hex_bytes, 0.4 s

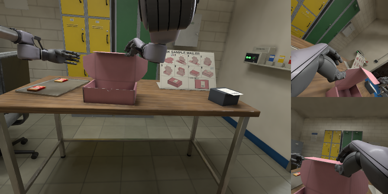R -91 50 789, -66 51 56, 3 -72 69, 13, tips 16 37 122, 22 63 124, 5 66 124, -13 68 122, -33 70 109. L -388 92 877, 99 14 -4, -4 0 -100, 30, tips 15 -25 124, 22 -69 125, 5 -70 125, -13 -70 122, -33 -71 109. Base. Camera 1097, 2 33 94, 100 -6 0

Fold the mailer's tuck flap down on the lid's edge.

8509296D083D804836AF9800800800800800800800800800800800800800800800800800800800800800B15800800800800800800800800800800800800800800800800800800
